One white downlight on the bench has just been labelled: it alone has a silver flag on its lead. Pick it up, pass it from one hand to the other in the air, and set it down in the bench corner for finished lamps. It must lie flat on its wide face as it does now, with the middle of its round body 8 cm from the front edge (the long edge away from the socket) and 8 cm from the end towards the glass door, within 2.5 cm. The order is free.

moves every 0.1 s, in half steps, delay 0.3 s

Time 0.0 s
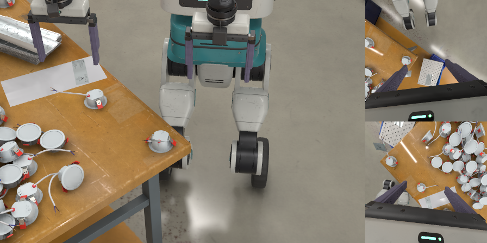C544 R428735549500600500401500511128e402684617 L522736532500600500599500489128e592681558

hold
R509504498500504500500 L500502500503498500500
R519510495498508501460e499508488 L499504498505494504460
R539520488497518502460e502506480 L496510495513486507460
R559532482495528504460 L495514491523480513465
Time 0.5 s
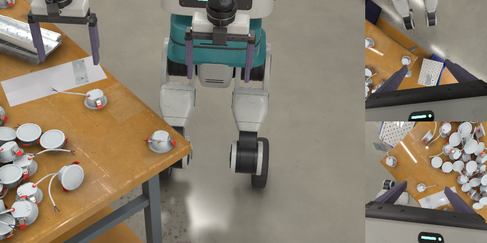C544 R428735549500600500401500511128e402684617 L522736532500600500599500489128e592681558

R576538477494534505466 L493518488528474516500
R586542476492538503500e527490456 L492520486533468520500
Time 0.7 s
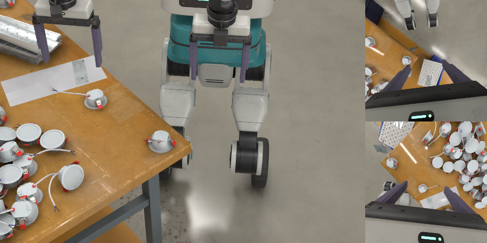C544 R431736548500600499401500516114e402684616 L522737532498600503600502492096e592681558

R590544476491540505500 L490520487536466520500
R592546474491540505500 L488520484537464522500
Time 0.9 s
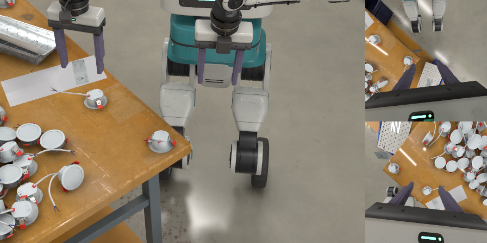C544 R436739546498600498403499524085e403683613 L521738531494599510600506499072e592684556

R593546473491540502500 L489520483537464522500
R592546474491542502500 L488520481537464522500
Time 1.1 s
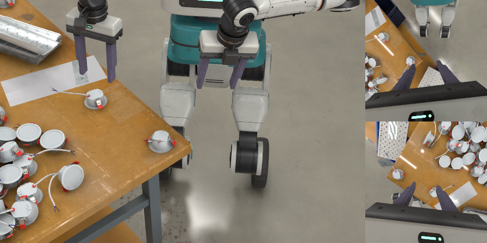C544 R448745543495600496409497542069e407682608 L520741529483596524598514515072e594689554

R590546473492542503500e579474441 L488520481537464522500
R592546474491540505500e589478441 L488518481537464522500
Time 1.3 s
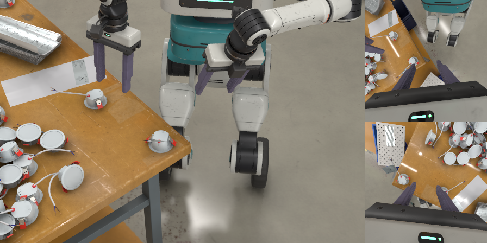C544 R455748541492599494414496552069e412679602 L519742528474591531595517527072e595694551

R586548476491538505500e588488444 L488516479537464522500
R577548478491536502500e582498449 L487516477537464522500
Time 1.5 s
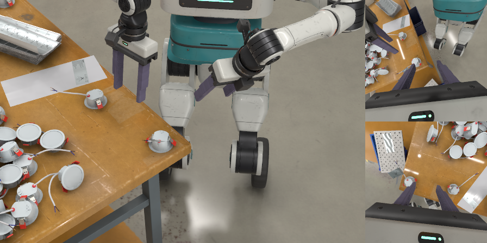C544 R468755537489599492426497568069e419677595 L517745526459582541587520546072e598700550

R558548480493530501500e566508458 L489516476537464522500
R539548485496520501500e547514469 L490516475537466522500
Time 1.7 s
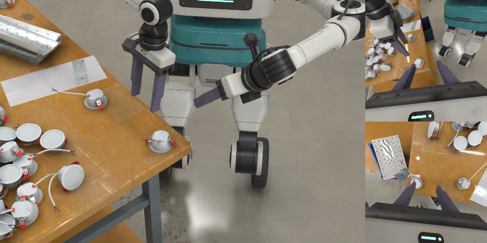C544 R478760535485598491437497578069e429674589 L516747524447571546578519560072e601706549

R517542489497510500500e527514479 L490514477535468519500
R502534493 L491512479529472515500
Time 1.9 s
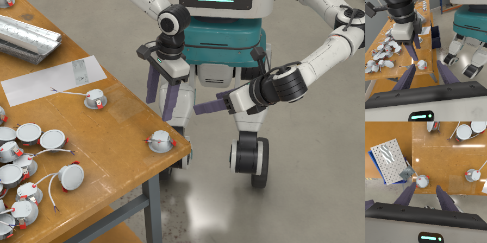C544 R485765532482598491448499586069e439674583 L515749521435560547567515572072e604712548

R496526498 L493508485521478514500
R496518498 L494506489515486509500
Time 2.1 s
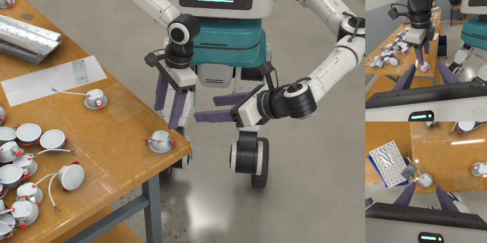C544 R489771531481598491454499589069e445676579 L514750518425548546556509582072e607718548

R497510500500500500500 L498502494508492504500
hold
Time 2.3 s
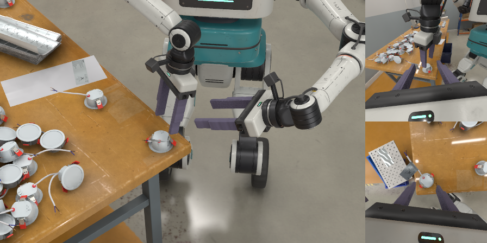C544 R489773530481598491454500589069e446677577 L513751517420541544549504587072e610723549

hold
R500502500
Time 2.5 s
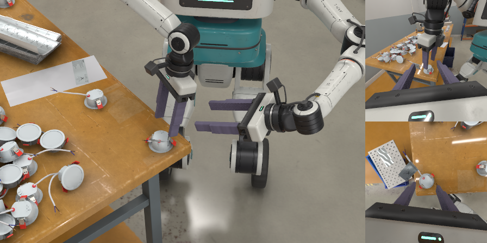C544 R488776530481598490454500589069e446678577 L513752515416535541544500590072e611725550

R498516497
R495532496
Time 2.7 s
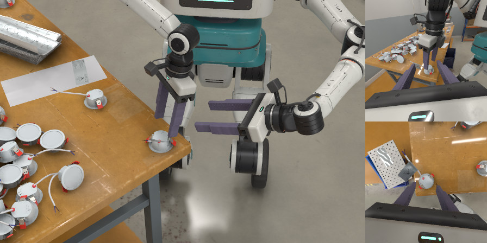C544 R488776530481598491454500589069e446678577 L512752515415534540543500590072e612726550

R492544496e491528485
R490546497e484536482
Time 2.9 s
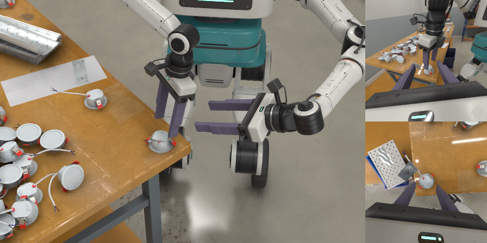C544 R488776530481598490454500589069e446678577 L512752515415534540543500590072e612726550

R493538498e489530486
R495524496500500500475
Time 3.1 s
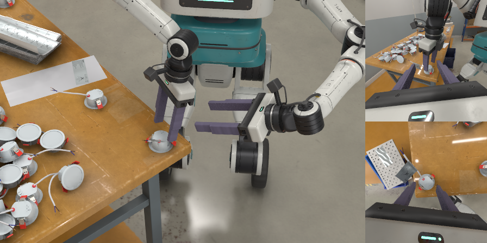C544 R487781530481598491454500589069e446680575 L512752515415535540543500590072e612726550

R498512497 L502500499
R499506498
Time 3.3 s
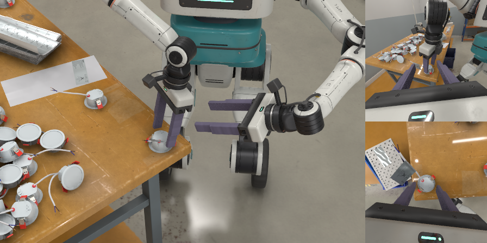C544 R486786530481598491454500589069e444684573 L512752515415535540543500590072e612726550

hold
hold
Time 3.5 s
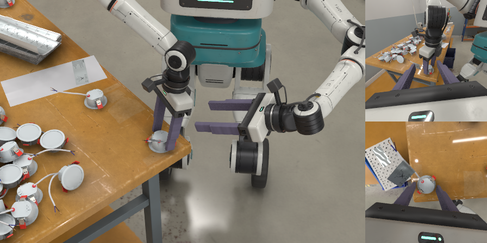C544 R486788529481598491454500589069e444686572 L513752515415535540543500590072e612726550

hold
R500500500500500500493
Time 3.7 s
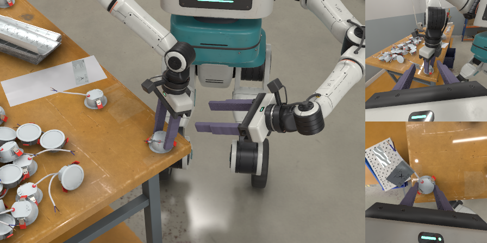C544 R486788529481598491454500589051e444686572 L513752515415535540543500590072e612726550

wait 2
R500486500
R498470501
R492456503500492500500
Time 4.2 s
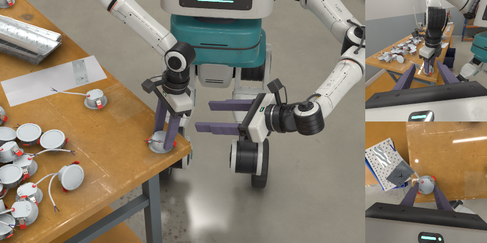C544 R486788529481598491454500589050e444686572 L513752515415535540543500590072e612726550

R485446507500484500500
R476440508500476500500
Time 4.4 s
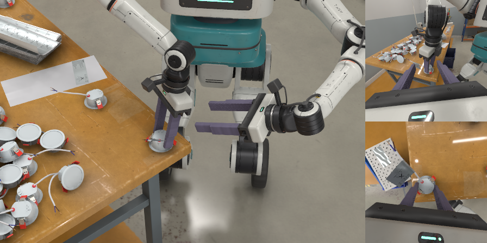C544 R486786529481598491454500589050e443686572 L513752515415535540543500590072e612726550

R473442511500474500500
R476452508500476500500
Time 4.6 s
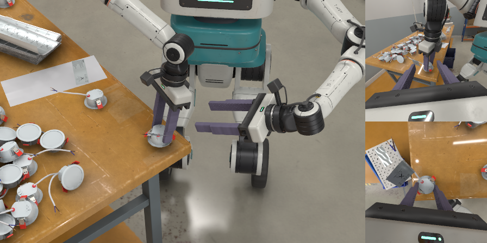C544 R485781530482598490451500587050e442684574 L513752515415535540543500590072e612726550

R481466508501480502500e476486524
R488482504501488502500e488490514
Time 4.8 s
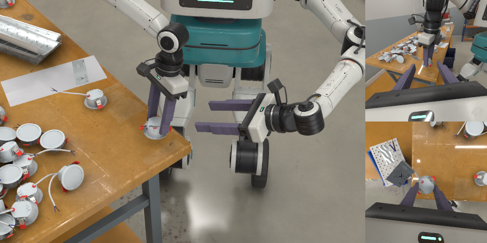C544 R483776530483598488445500583050e437681578 L513752515415534540543500590072e612726550

R496494501
hold
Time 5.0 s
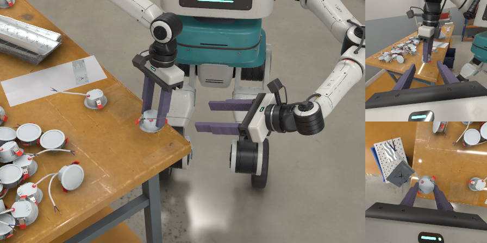C544 R480770532485598486435501576050e433679582 L513752515415535540543500590072e612726550

hold
L483506508501500502497
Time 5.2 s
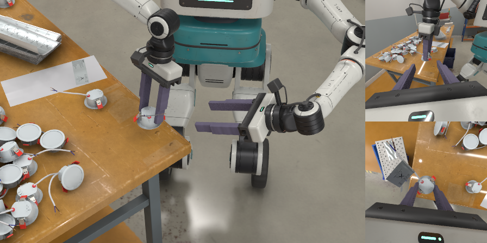C544 R479768532485598486433500574050e431678583 L513752515415535540543500590072e612726550

L465514517
L445522527500500500500e486504495
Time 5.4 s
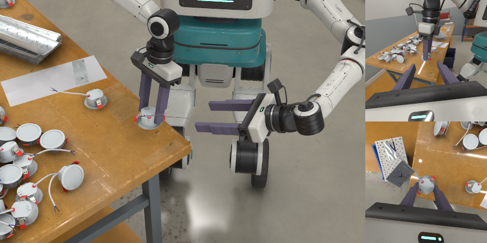C544 R479768532484598486433500574050e431678583 L513752515415535540543500590072e612726550

L429528535
L418532538
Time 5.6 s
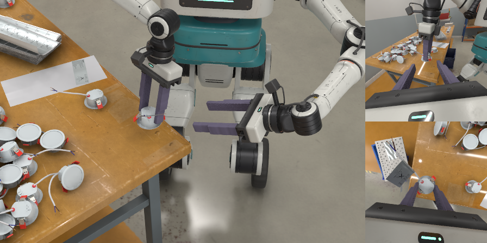C544 R479768532484598486433500574050e431678583 L510753516415534541543500590072e611726550

L418534538
L423530535
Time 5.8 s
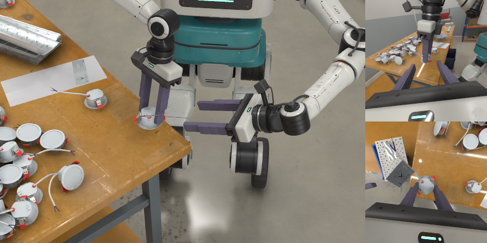C544 R479768532484598486433500574050e431678583 L504756519415534541543500590070e610727549

L432528533
L441524528
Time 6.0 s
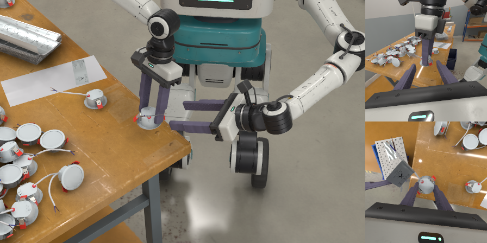C544 R479768532484598486433500574050e432678583 L494759523415534541543500590069e606728548

L452520522e471504495
L468514515
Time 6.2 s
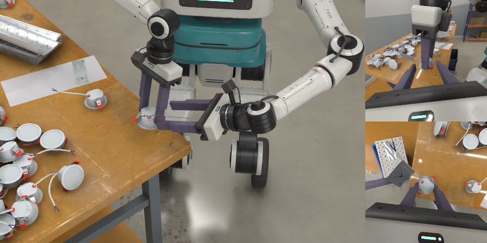C544 R479768532484598486433500574050e432678583 L486762527415534541543500590069e602731547

L481506508
L491504505
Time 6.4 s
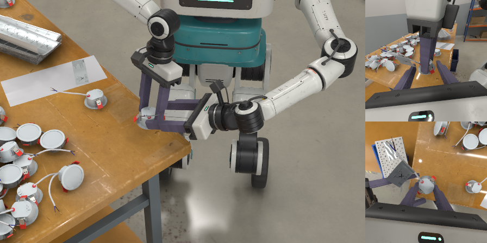C544 R479768532484598486433500574050e432678583 L480765530415534541543500590069e598732547

hold
hold
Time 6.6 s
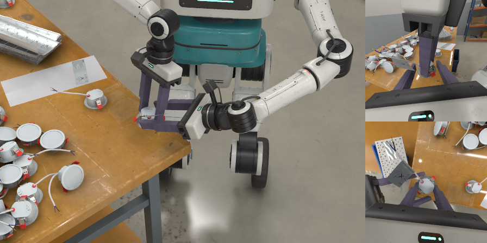C544 R479768532484598486433500574050e431678583 L477766532415534541543500590069e596732547

L502500499500500500475
hold
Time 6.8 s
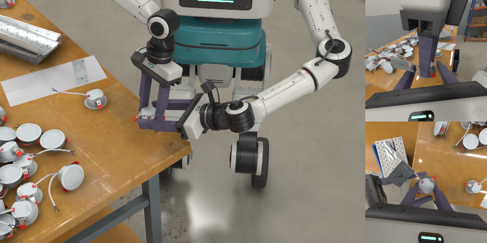C544 R479768532484598486433500574050e431678583 L476767532415534541543500590069e595733547

hold
hold
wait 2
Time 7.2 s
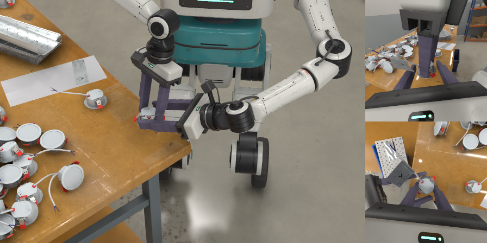C544 R479768532484598486433500574050e431678583 L476767532415534541543500590069e595733547

R500500500500500500513
hold
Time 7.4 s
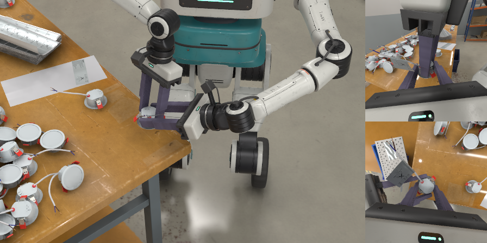C544 R479768532485598486433500574050e431678583 L476767532415534540543500590052e595733547

L500500500500500500490
hold
hold
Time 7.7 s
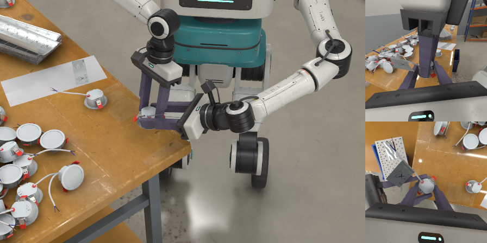C544 R479768532484598486433500574050e431678583 L476767532415534540543500590052e595733547

hold
hold
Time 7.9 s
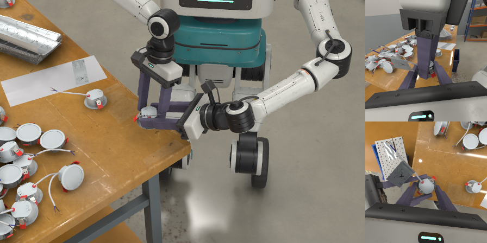C544 R479768532484598486433500574063e431678583 L476767532415534540543500590051e595733547

hold
R501486502 L500512500
R502472503 L500528500
R506460505 L500544503
R506452508 L500552503
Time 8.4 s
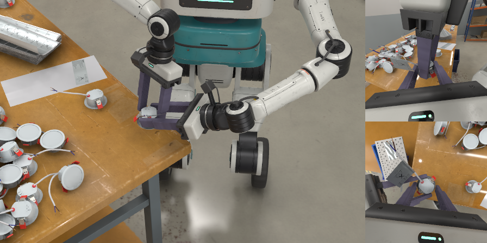C544 R479768532484598486433500574063e431678583 L476767532415534540543500590051e595733547

R497446512 L500552500
R484448515e485480529 L500550500
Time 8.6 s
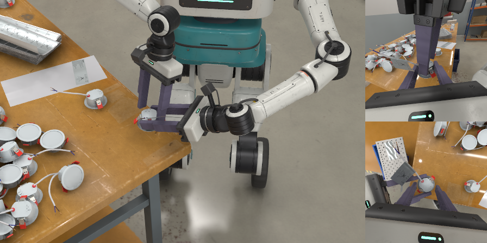C544 R479765532485598486433500574063e431677584 L476770532415534540543500590051e595734547

R469458519e476484534 L500544500
R459468519 L500536500
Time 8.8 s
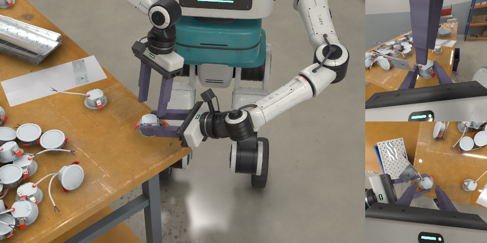C544 R480760533485598486433500574063e431676586 L476775532415534541543500590051e594738547

R454482518 L500524500
R452496517 L500514500
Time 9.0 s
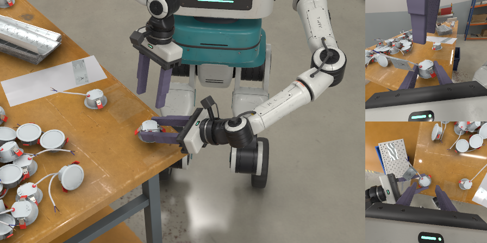C544 R478754535485598486433500574063e430674589 L476781532415534541543500590051e593741548

R460500514 L500506500
R470500511
